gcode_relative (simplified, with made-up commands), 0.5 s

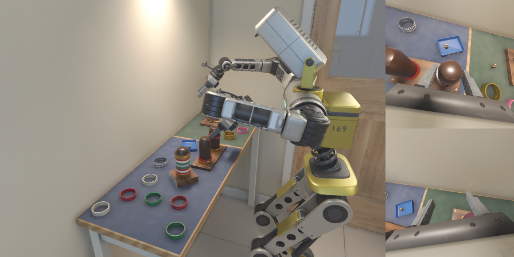R 540 -379 195, 65 13 -74, 21 -98 1, 76. L 401 -83 99, 66 -12 -74, -18 -98 0, 59. Base. Camera 190 1043 640, 24 -88 -41, -97 -25 -3

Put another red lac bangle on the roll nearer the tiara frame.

T2 G91 G1 X0.2 Y-0.3 Z-48.1 A0.0 B0.0 C0.0 S75.8
